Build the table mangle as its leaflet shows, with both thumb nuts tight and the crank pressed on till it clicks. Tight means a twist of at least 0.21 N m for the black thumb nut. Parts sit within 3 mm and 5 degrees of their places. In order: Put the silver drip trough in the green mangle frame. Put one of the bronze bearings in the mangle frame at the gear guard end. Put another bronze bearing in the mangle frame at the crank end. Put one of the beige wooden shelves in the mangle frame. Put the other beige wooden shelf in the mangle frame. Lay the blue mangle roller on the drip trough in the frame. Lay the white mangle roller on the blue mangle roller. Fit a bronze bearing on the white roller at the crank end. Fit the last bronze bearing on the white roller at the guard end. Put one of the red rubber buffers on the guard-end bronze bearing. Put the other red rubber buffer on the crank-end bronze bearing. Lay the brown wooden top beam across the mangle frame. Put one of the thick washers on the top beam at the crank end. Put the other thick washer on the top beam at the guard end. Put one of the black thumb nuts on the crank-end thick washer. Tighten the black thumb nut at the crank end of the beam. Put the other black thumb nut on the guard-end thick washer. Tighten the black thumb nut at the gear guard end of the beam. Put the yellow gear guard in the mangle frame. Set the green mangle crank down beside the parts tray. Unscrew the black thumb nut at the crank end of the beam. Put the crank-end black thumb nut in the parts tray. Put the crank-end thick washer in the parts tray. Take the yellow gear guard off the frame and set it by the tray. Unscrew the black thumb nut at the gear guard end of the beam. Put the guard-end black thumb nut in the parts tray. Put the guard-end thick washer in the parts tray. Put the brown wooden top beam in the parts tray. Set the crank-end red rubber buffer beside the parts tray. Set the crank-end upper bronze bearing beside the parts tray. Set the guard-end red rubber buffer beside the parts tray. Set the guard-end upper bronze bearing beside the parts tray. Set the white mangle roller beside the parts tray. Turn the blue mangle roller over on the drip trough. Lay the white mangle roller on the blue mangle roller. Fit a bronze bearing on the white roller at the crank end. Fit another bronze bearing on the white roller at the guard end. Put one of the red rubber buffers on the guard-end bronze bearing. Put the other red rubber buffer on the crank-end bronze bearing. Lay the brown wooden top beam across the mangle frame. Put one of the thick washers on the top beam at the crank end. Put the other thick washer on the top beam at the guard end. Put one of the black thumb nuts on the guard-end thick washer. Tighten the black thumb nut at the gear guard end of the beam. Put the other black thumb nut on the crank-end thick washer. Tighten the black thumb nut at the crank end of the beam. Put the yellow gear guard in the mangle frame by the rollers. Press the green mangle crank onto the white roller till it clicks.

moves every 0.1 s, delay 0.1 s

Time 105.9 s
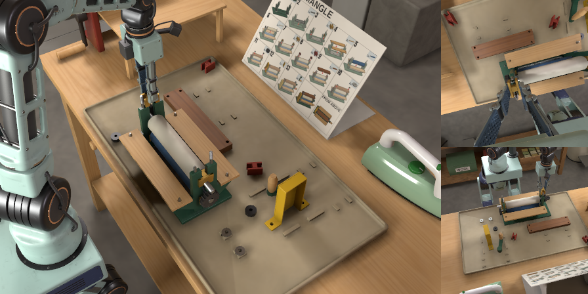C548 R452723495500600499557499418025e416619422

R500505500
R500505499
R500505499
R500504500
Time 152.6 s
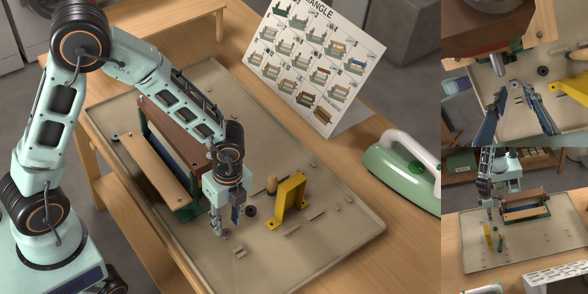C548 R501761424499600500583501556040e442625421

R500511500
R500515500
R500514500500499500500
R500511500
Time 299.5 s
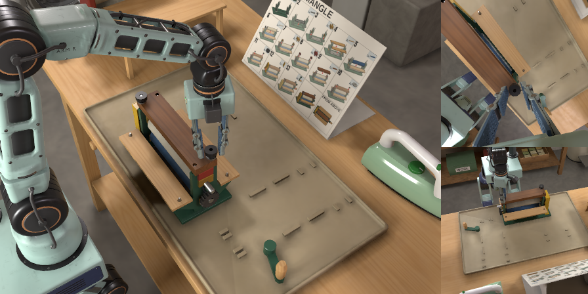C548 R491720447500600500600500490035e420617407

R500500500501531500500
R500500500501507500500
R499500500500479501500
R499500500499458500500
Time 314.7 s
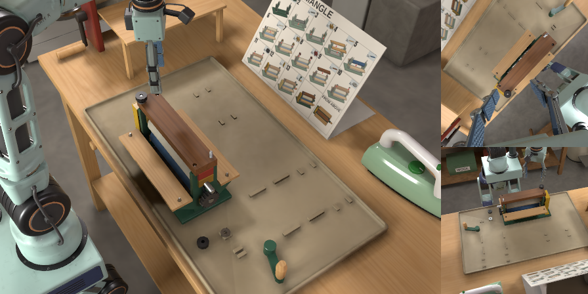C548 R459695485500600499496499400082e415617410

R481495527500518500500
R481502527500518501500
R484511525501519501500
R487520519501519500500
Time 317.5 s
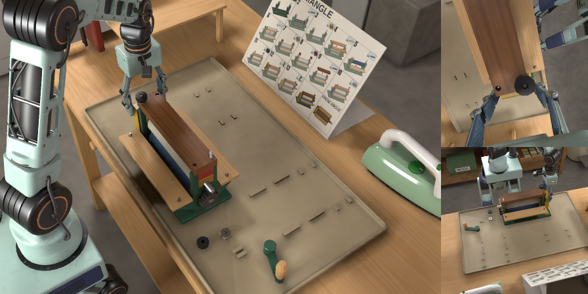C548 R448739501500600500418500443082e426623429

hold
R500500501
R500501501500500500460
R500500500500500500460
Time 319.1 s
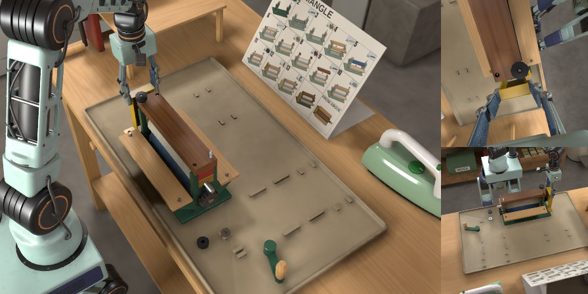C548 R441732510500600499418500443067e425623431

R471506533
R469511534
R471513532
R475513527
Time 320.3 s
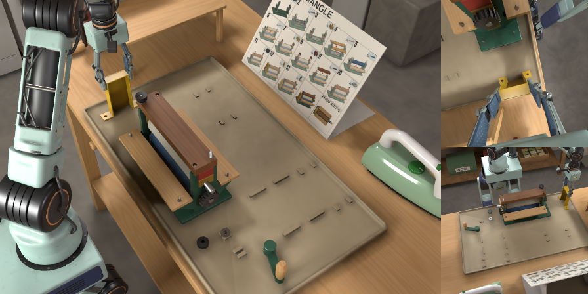C548 R423743530500600500418500443067e424633451

hold
R500500500
R500501500500500500515
hold
R500501500
hold
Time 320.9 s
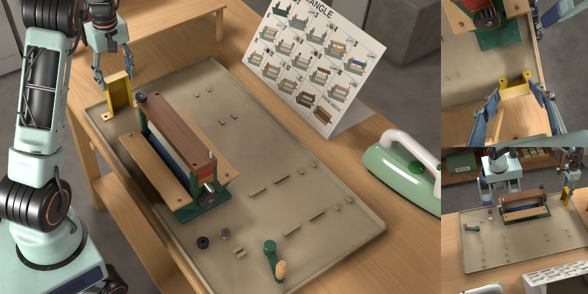C548 R423743530500600500418500443083e424633451

R500499500
R500490499
R502481496500499500500
R508474487500493500500
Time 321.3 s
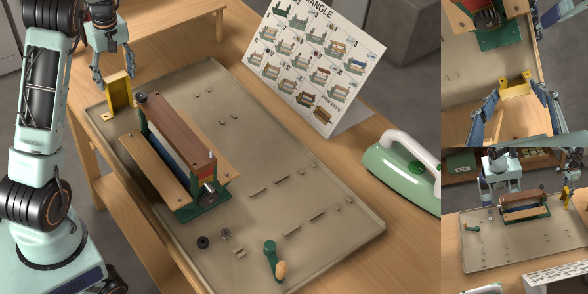C548 R423740530500600500418500443082e423632449

R515473476500487500500
R520473469500484500500
R521474467500482500460
R521475467499481500460
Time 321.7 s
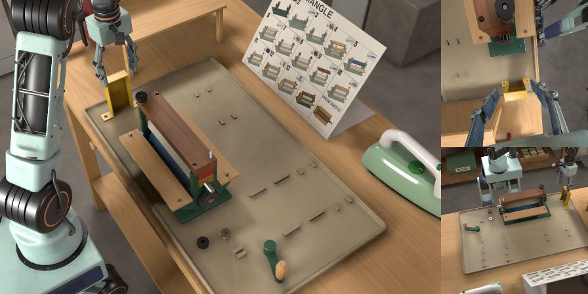C548 R430729519500600500430500428082e423624435

R521476466499481500460
R521476466499482500464
R521476467499482500500
R520478469499483500500
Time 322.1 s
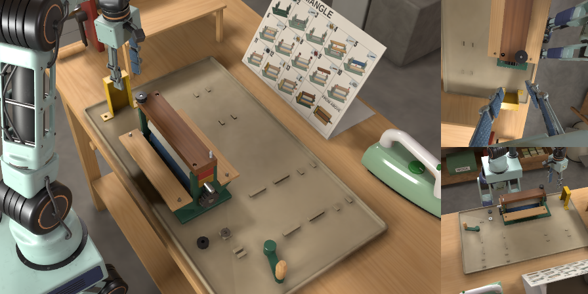C548 R440716503499600501457500410041e420619421

R518481472499485499500
R515490477499488499500
R510499484499491500500
R506504492
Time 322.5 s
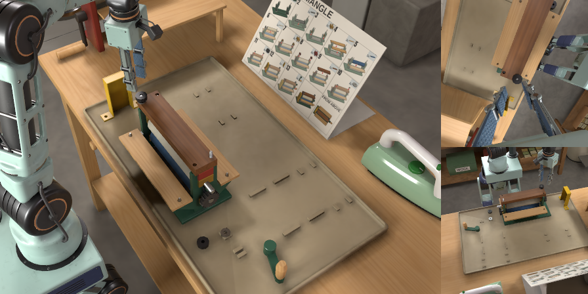C548 R447712493500600501474501403041e416617413

R503505497499498500500
R501504499
R500503500
hold
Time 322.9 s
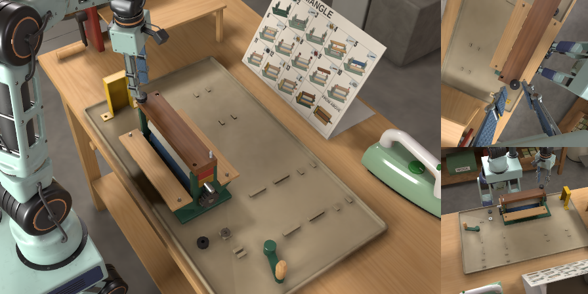C548 R447713492500600500476500403041e416617413

hold
hold
R500507500
R500514499
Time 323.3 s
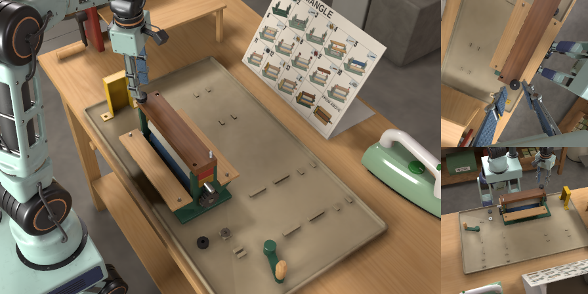C548 R447716492500600500476500403041e416617414

R500516499
R500514500
R500510500
R500506500
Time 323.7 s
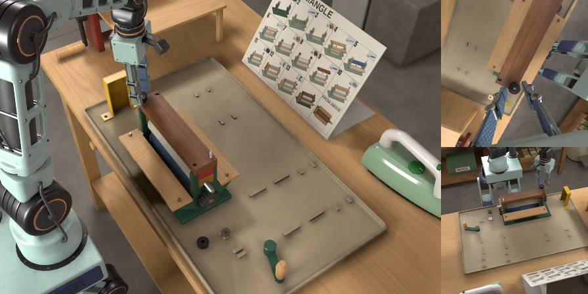C548 R447721492500600500476500403041e418618415

R500503500
hold
R500501500
hold
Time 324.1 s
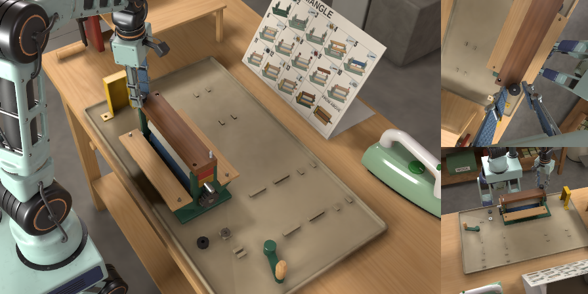C548 R447722492500600500476500403041e418618416

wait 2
R500500500500500500476
R500500500500498500500
R500500500500490500500
R500500500500482500500
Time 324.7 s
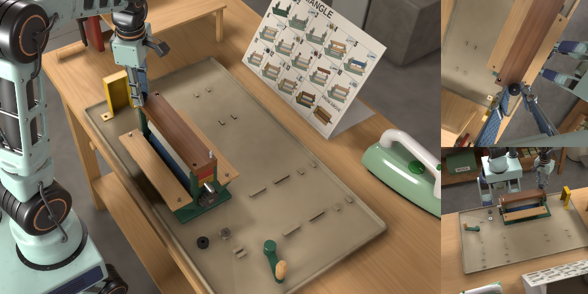C548 R447722492500600500482500402027e418618416

R500500500500478500500
R500500500500475500500
R500500500500465500500
R500500500500453500500
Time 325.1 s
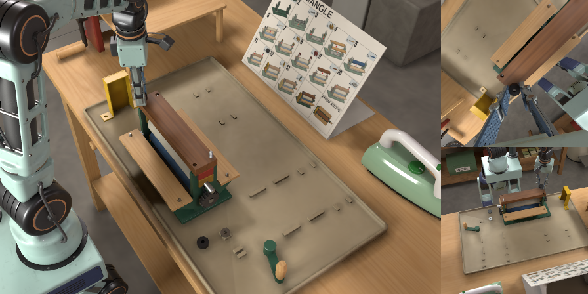C548 R447722492499600500532500405027e418618415

R500499500500448500500
R500499500500448500500
R500499500500447500500
R500500500500448499500
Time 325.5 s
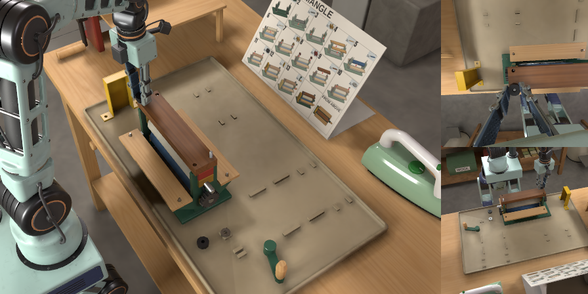C548 R447722492499600500585501447027e419618415

R500500500500447499500
R500500500500447499500
R500500500500447499500
R500500500500448499500
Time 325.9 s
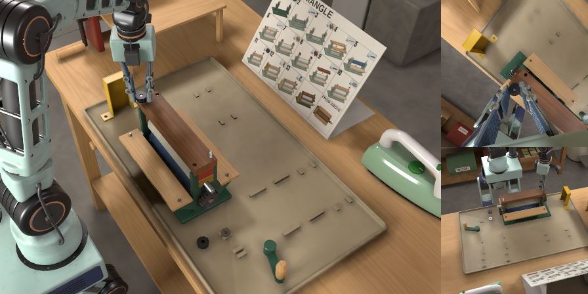C548 R447721492499600500597501523027e419618415

R500500500500448499500e505500498
R500500500500447499500
R500500500500447499500
R499500500500447500500
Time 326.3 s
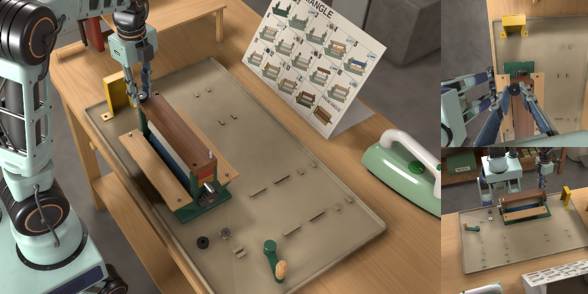C548 R447721492499600499552501585027e421618415

R499500500500448500500
R499500500500447500500
R499500500500447500500
R500500500501447500500
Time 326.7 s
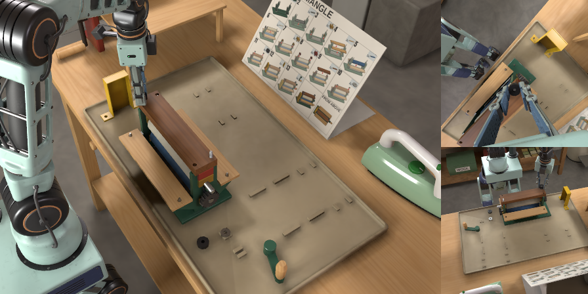C548 R447721492499600499476501597027e422618415

R500500500500448500500
R500500500500451500500
R499500500500469500500
R500500500500489500500
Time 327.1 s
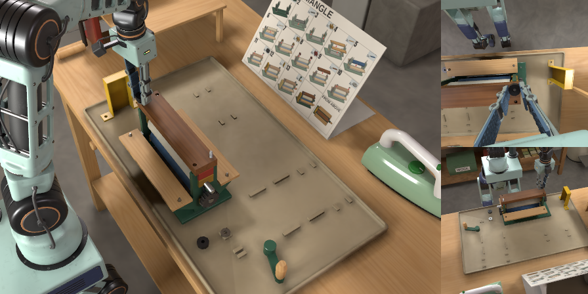C548 R447721492500600499422500563027e423618414

hold
hold
R500500500500506500514
R500500500500514500508
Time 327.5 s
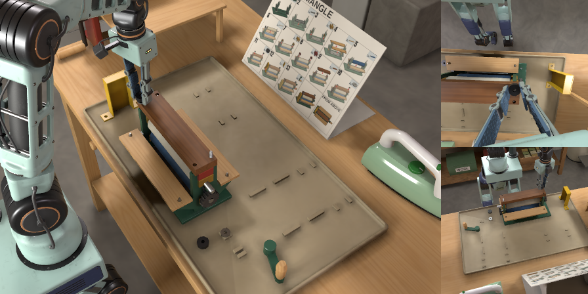C548 R447721492500600499425500567029e423618414

R500500500500530500500
R499499500501545500500
R500500500501553500500
R500500500500554500500
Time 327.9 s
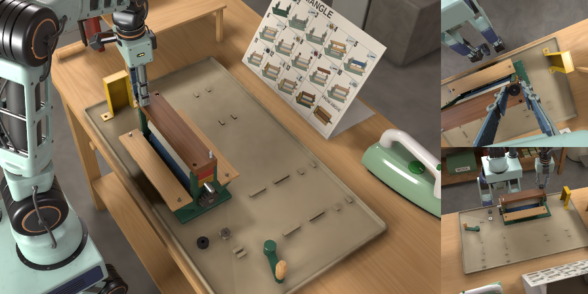C548 R447721492500600500483500599035e422618414

R500500500500554500500
R500500500500554500500
R500500500500554500500
R500500500500553501500
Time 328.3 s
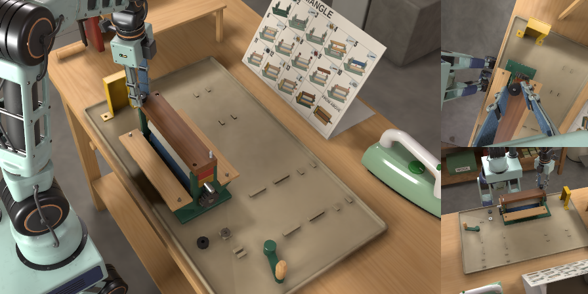C548 R447721492500600500551500586035e421618415

R500500500500554500500
R500500500500555500500
R500500500500554500500
R501500500500554500500
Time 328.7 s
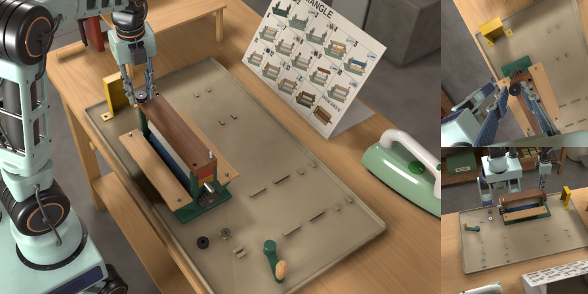C548 R447721492500600500599500512035e420618415

R500500500500554500500
R500500500500553500500
R500500500500553500500
R500500500500554500500
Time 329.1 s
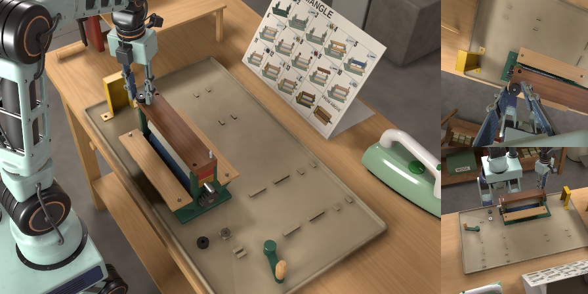C548 R447721492500600499584500445035e419618415

R500500500500554500500
R500499500501553500500
R500499500501554500500
R499500500500554501500
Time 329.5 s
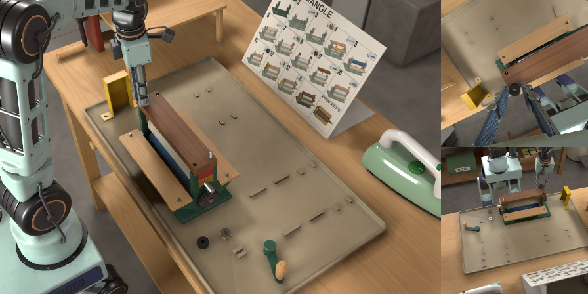C548 R447721491500600500508500400035e418618415

R500501500500554501500
R500501500500553500500
R500500500500553500500
R500500500500554500500
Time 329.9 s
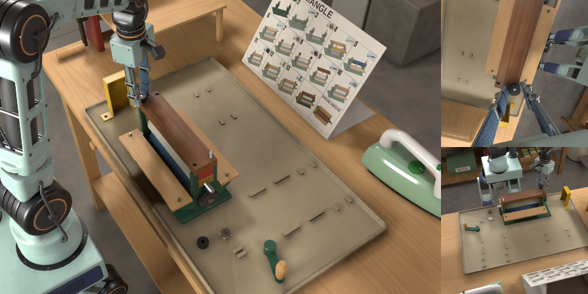C548 R447721492499600500434499425035e418618416

R500500500500555500500
R500500500500554500500
R500500500500554500500
R500500500500549500487
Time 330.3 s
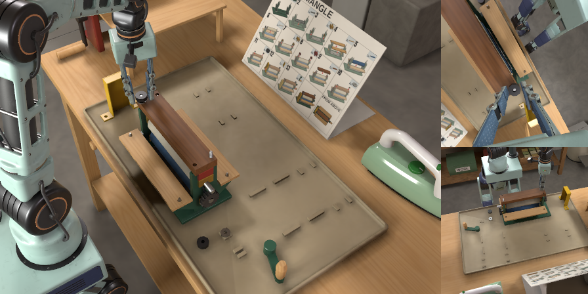C548 R447721492499600499401499486035e417618416

R500500500500531500500
R500500500500507500500
R500500500500479500500
R500500500500457500500
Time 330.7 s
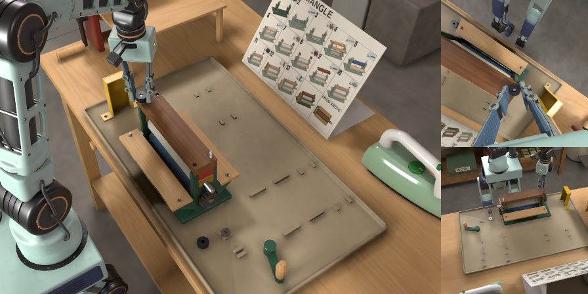C548 R447721492499600500400499491028e417618416

R500500500500447500493
R500500500500446500504
R500500500500445500500
R500500500500445500500
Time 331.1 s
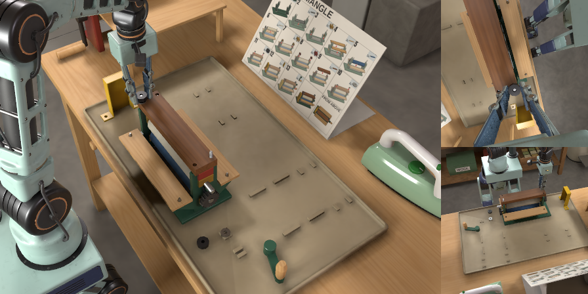C548 R447721492499600499438499421028e418618416

R500500500500445500500
R500500500500445500500
R500500500500444500500
R500500500500445500500
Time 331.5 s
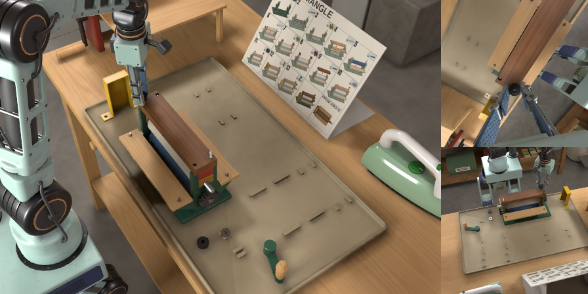C548 R447721492499600499516499401028e418618416

R500500500500445500500
R500500500500445500500
R500500500500446500500
R500500500500445500500
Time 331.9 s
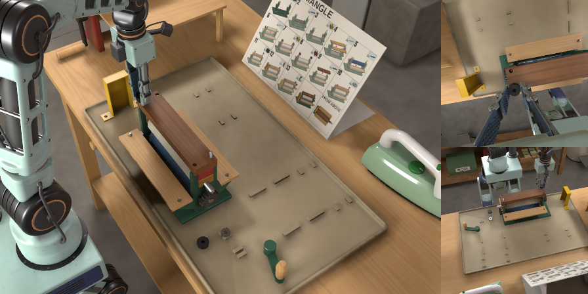C548 R447721492499600499583500445028e419618416

R500500500500445500500
R500500500500446500500
R500500500500445500500
R500500500500444500500
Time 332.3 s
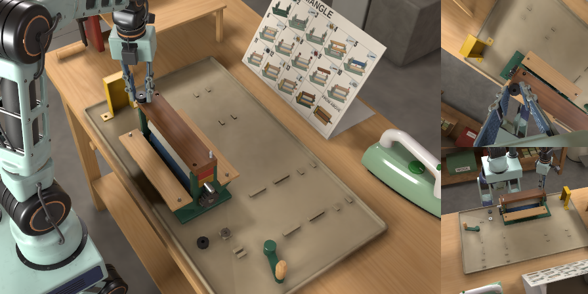C548 R447721492499600499599501513028e419618415

R500500500500444500500
R500500500500445500500
R500500500500445500500e504500497
R500500500500445500500
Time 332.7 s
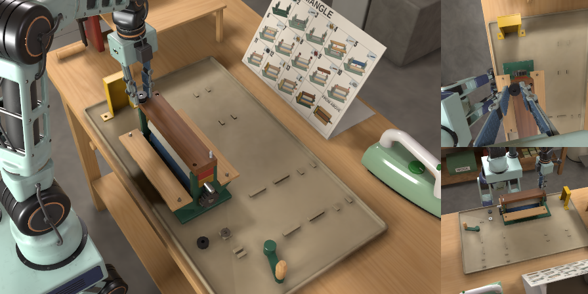C548 R447721492499600499557501582028e421618415

R500500500500445500500
R500500500500445500500
R500500500500445500500
R500500500500446500500
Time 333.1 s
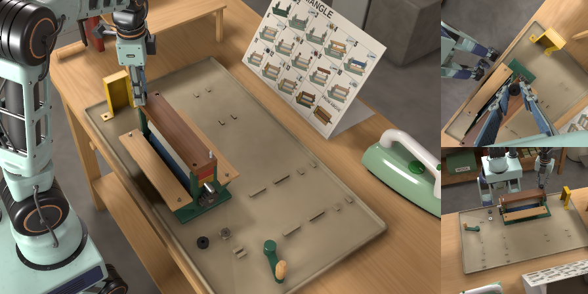C548 R447721492500600499479501598028e422618414

R500500500500446500500
R500500500500449500500
R500500500500467500500
hold
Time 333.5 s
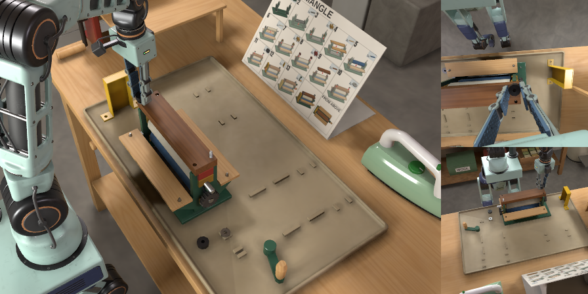C548 R447721492500600499421500562028e422618414

hold
R500500500500500500500
hold
R500500500500501500514
R500500500500506500507
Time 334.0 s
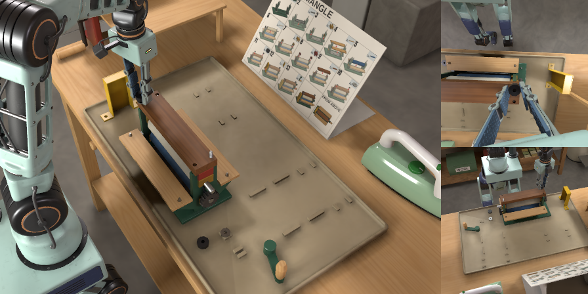C548 R447721492500600499422500563035e422618414

R500500500500514500500
R500500500500530500500
R500500500500545500500
R500500500500553500500
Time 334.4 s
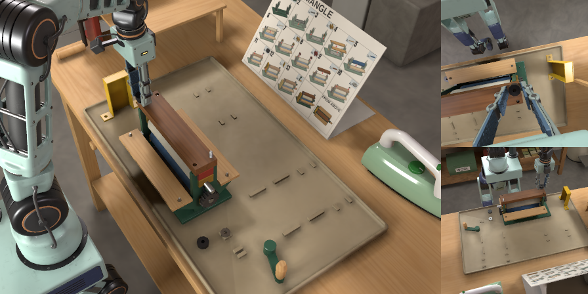C548 R447721492500600499463500593035e422618414

R500500500500554500500
R500500500500554500500
R500500500500554500500
R499499500500554500500
